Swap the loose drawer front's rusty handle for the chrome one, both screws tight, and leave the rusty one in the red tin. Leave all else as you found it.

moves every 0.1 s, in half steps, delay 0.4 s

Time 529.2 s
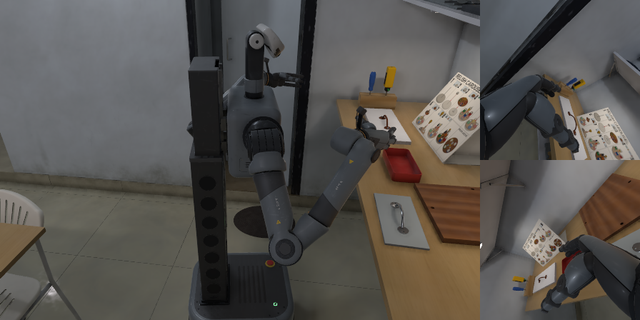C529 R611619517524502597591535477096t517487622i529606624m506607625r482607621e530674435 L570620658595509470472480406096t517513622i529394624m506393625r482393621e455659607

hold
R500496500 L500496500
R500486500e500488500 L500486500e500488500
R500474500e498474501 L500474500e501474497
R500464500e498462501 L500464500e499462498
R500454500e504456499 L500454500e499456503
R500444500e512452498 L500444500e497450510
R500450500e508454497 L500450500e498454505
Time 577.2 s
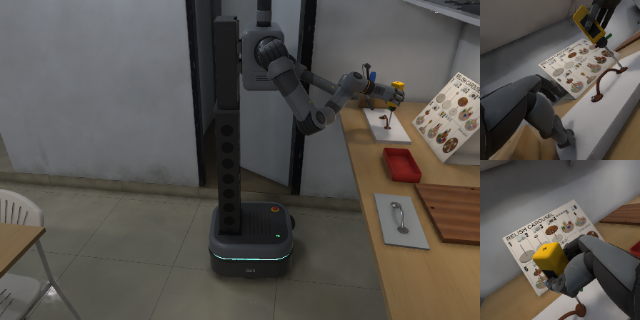C529 R677634635573547549558496418036t523519623i526572624m506571624r485570621e570636569 L685663691550576459440565548071t516499621i527411625m506411625r487460567e567623749

Lt500510499
R504522501t497530492m500492498 Lt500512499
Lt500510499
Lt500512498
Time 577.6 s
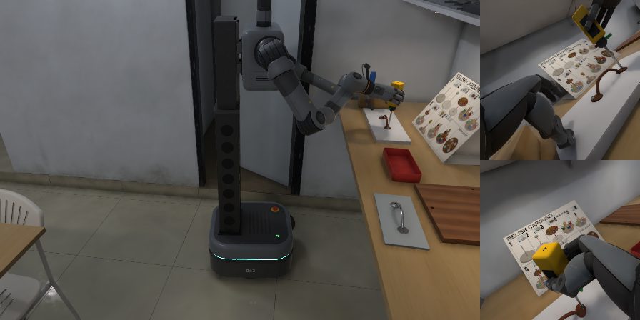C529 R677634635573547549558496418036t523519623i526572624m506571624r485570621e570636569 L685663691550576459440565548071t516498621i527411625m506411625r487460567e567623749

Lt500509498
Lt500511498
R504522499 Lt500509499
Lt500512499
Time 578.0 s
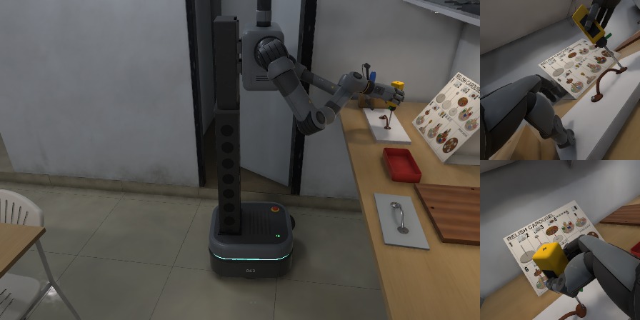C529 R677633635573547549558496418036t522519624i526571624m506571624r485570621e570636569 L685663692550576459440565548071t516499621i527411625m506411625r487460567e567623749

Lt500509499
Lt500511498
Lt500509498
Lt500511498
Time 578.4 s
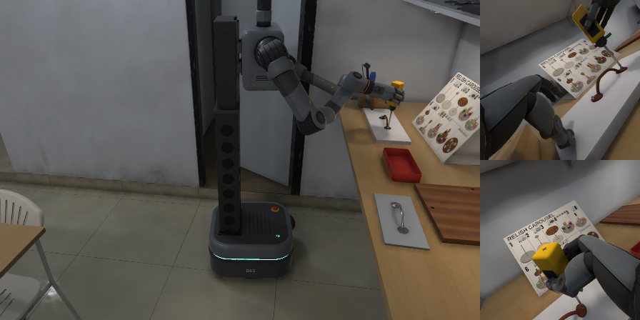C529 R677633635573547549558496418036t522519624i526571624m506571624r485570621e570636569 L685663692550576460440565548071t516499621i527411625m506411625r487460567e567623749

Lt500509499
Lt500512499
Lt500509499
R504526501 Lt500511498
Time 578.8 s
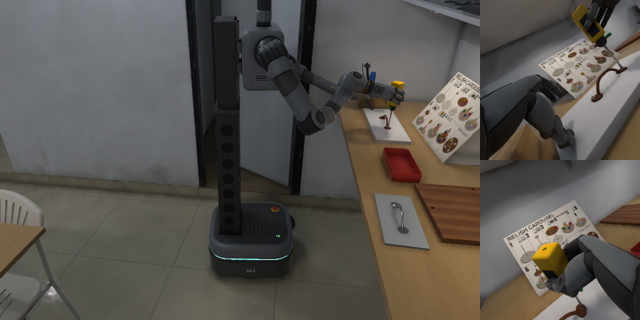C529 R677633635573547550558496418036t522519624i526571624m506571624r485570621e570636569 L685663692550576460440565548071t516499621i527411625m506411625r487460567e567623749

Lt500509498
Lt500511498
R504524499 Lt500509499
Lt500512499
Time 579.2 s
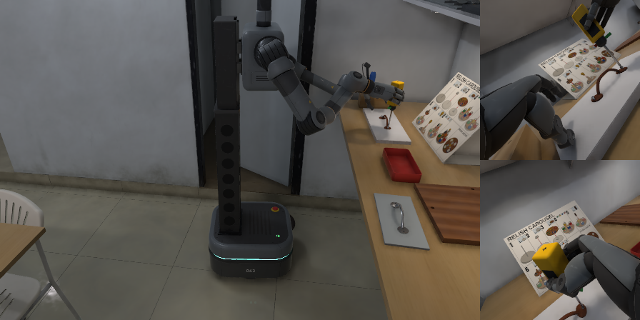C529 R677633635573547550558496418036t522519624i526571624m506571624r485570621e570636569 L685663692550576460440565548071t516499621i527411625m506411625r487460567e567623749

Lt500509499
Lt500511498
Lt500509498
Lt500511498
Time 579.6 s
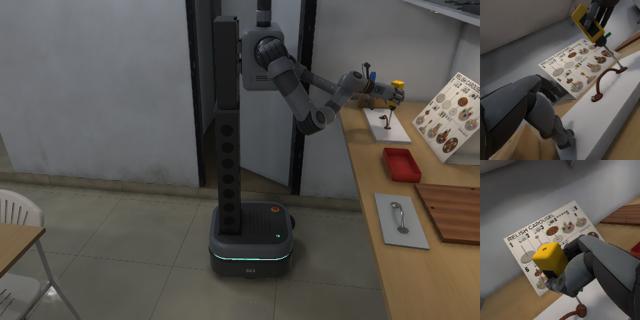C529 R677633635573547550558496418036t522519624i526571624m506571624r485570621e570636569 L685663692550576460440565548071t516499621i527411625m506411625r487460567e567623749

L501512502t500509499
Lt500512499
Lt500509499
Lt500511498
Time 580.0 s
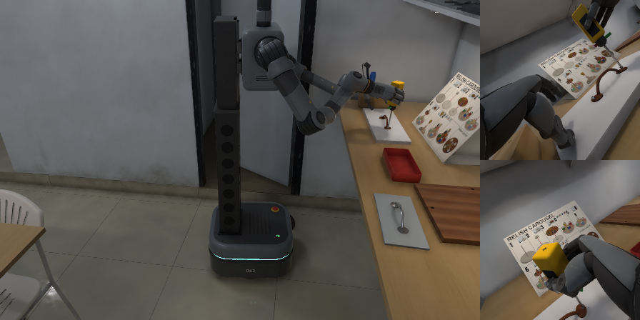C529 R677633635573547550558496418036t522519624i526571624m506571624r485570621e570636569 L685663692550576460440565548071t516499621i527411625m506411625r487460567e567623749

R504522501 Lt500509498
R503518501 Lt500511498
R503512501 Lt500509499
R504508501 Lt500512499
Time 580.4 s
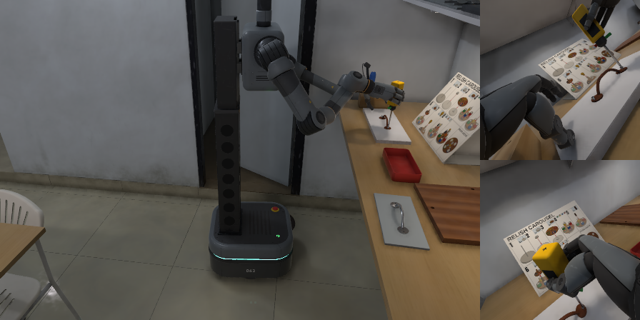C529 R677633635573547550558496418036t522519624i526571624m506571624r485570621e570636569 L685663692550576459440565548072t516499621i527411625m506411625r487460567e567623749

R504504501 Lt500509499
Lt499511498
Lt499508498
Lt499511498
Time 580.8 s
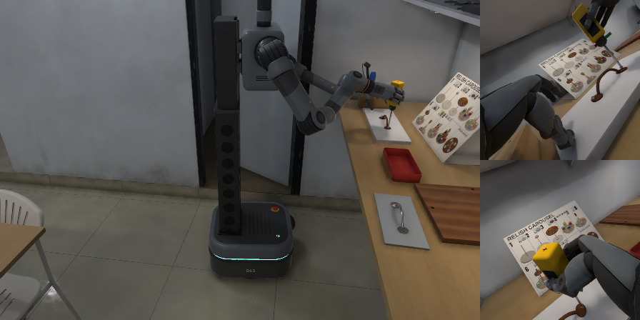C529 R677632635573548549558497418036t521519624i526571624m506571624r485570621e570636569 L685663692550576460440565548072t517499621i527411625m506411625r487460567e567623749

R502504499 Lt499509499
Lt499512499
Rt501530491 Lt499509499
Lt499511498
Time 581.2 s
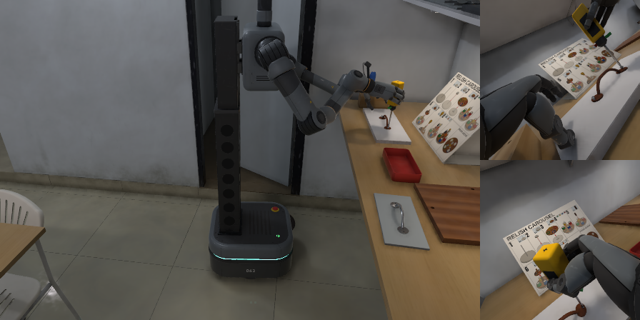C529 R677632635572548549558497418036t520519624i526571624m506571624r485570621e570636569 L685663692550577460440564548072t517499621i527411625m506411625r487460567e567622749

Lt499508498
Lt499511498
R503504501 Lt499508499
R505502502 Lt498511499
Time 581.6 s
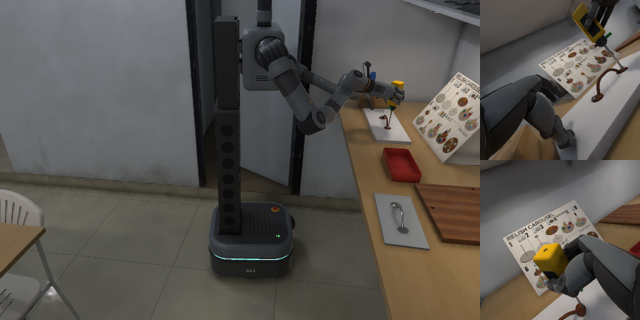C529 R677632635572548549558498418036t520519624i526571624m506571624r485570621e570636569 L685663692550576460440564548072t517500621i527411625m506411625r487460567e567622749

R506498504 Lt499508499
R506490504 Lt498511498
R503480501 L501512502t500504501i500502500m500503500
R499460498e513490495 L501500502t500493502i499508500m500508500
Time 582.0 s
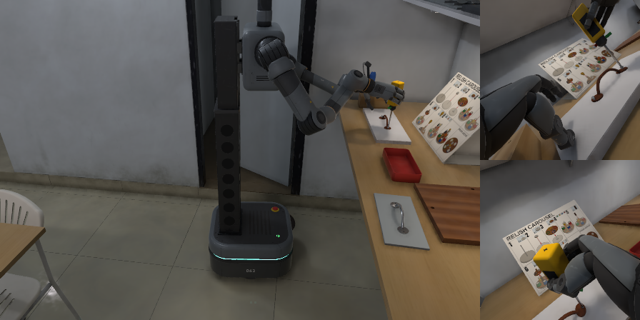C529 R677632635572548549558497418036t521519624i526571624m506571624r485570621e570636569 L685663692550577460440564548072t517499621i527411625m506411625r487460567e567622749

R494450489t503530491e511488490 L499482503t500488502i499511500m500512500
R481456460e489494470 L500452494500496500500t500489501i499511500m500512500
R465468427500502500500e465500449 L496430482500492500500t500491501i499512500m500512500
R457478405500504500500e449500435 L488448455503480501500t500490500i499510500m500507500
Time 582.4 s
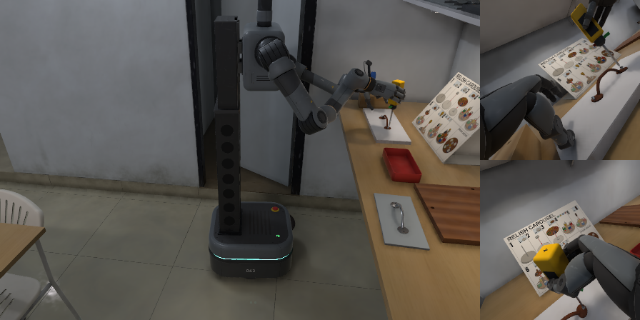C529 R677630635572549549558497418036t520519624i526571624m506571624r485571621e571635570 L685663692550577460440564548072t517500621i527411625m506411625r487460567e567622750

R455486399500504500500e439498433 L486478431504468505500t500490500i499506500m500505500
R458492400500504500500e433494433 L485496423503462508500t500490500i500503500m500504500
R460494402500504500500e428490437 L485500424503462508500t500499499i500503499m500503499e504546452
R459492404500504500500e425484440 L485500424502462506500t501490498i499507498m500508498r500500498e512546440
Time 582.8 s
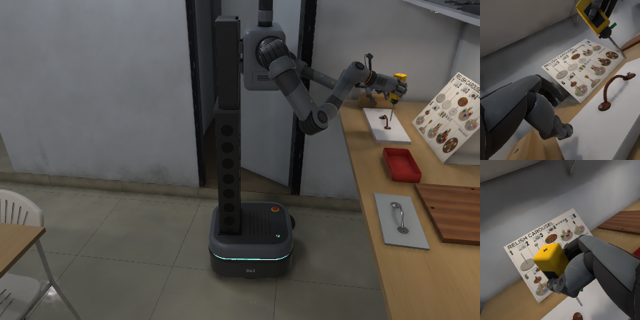C529 R674622627572549549557497418036t521519624i526571624m506571624r485571621e569634563 L685654691551577461438564546047t517488624i526425625m506425625r487460567e566618753

R458490402499504498500e422478443 L487498422502462506500t500497500i500501500m500501500r500500499
R458490402499504498500e420474448 L485498423503462508500t500494500i500501500m500501500
R458492402500504500500e417470453 L485500424505464507500t501488498i500504499m500504499r500500498
R458492402500504500500t504530491e416466460 L487512435505468507500t500500501i500499500m500499500r500500501
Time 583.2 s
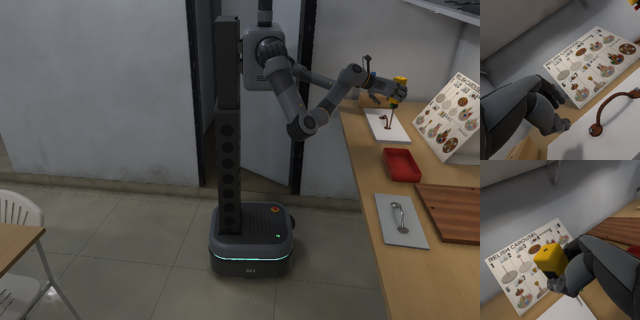C529 R665620605574549547555498416036t521519624i526571624m506571624r485571621e554633549 L682652675555581477425559529030t517478624i525432625m506432625r487460567e566626747

R458490402500504500500e413464470 L491526450502474506500t500504501i500497501m500497501
R459490404500506500500e415464477 L494532472501486502500
R457490405e416464486 L497530492
R457490405500504500500e418466491 L499520503
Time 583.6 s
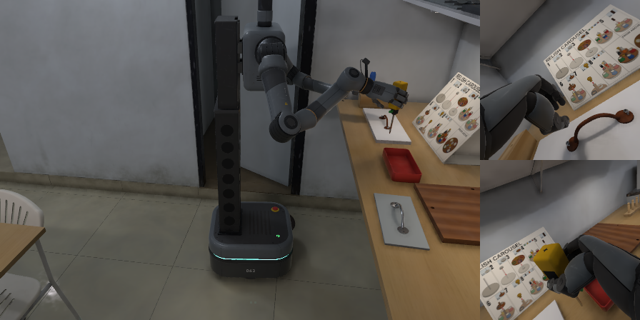C529 R656618583575549545552497415036t521519624i526571624m506571624r485571621e536627537 L679651659555583494417555508019t517471623i525435624m506435624r487460565e571635729

R459490404500504500500e425466497 L499506503500500500500
R460490402500506500500e430464500
R460492400e436464504
R460492402497504499500e442462504
